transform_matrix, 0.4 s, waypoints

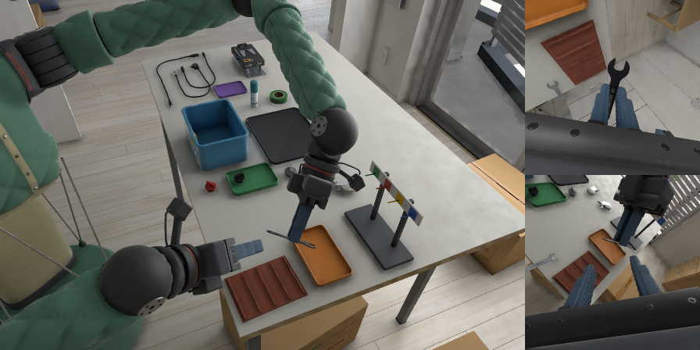R 794 101 215, 17 84 -52, 76 23 61, 50. L 831 216 162, 3 -64 -77, 47 -67 57, 11. Camera 1038 -206 767, -40 60 -69, 83 56 0
right matrix: -0.632 0.756 0.171 0.794 0.499 0.229 0.836 0.101 0.592 0.613 -0.522 0.215; gripper: 0.050
left matrix: 0.880 0.473 0.029 0.831 0.381 -0.670 -0.637 0.216 -0.282 0.572 -0.770 0.162; gripper: 0.011

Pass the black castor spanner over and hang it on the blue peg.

right matrix: -0.399 0.894 0.201 0.828 0.235 -0.112 0.965 0.176 0.886 0.433 -0.166 0.199
left matrix: 0.551 0.830 0.084 0.832 0.558 -0.292 -0.777 0.237 -0.620 0.475 -0.624 0.205; gripper: 0.000
